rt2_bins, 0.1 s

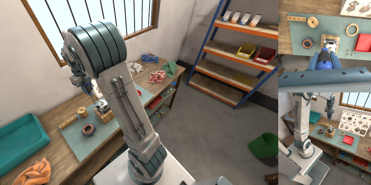R 539 32 303, 0 0 -100, 31 -95 0, 31. Base. Camera -15 100 781, 53 -43 -73, -63 -77 0

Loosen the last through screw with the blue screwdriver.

0 128 128 127 128 128 127 255 128 128 128
